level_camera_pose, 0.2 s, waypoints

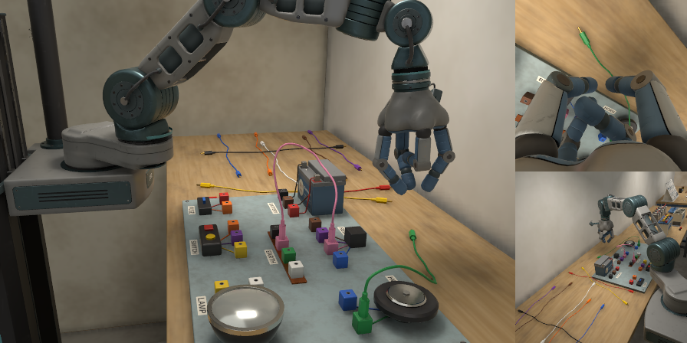R 268 264 724, 12 99 -8, 4 -9 -100, 0, tips 0 -20 158, 22 0 158, 0 -23 109, -22 0 157. Base. Camera 1247, 0 32 95, 100 -1 0
R567566431512599492504491400000t500500500i500500500m500500500r500500500 B500500500

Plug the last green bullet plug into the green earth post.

R571575437509599488485490402000m500500501
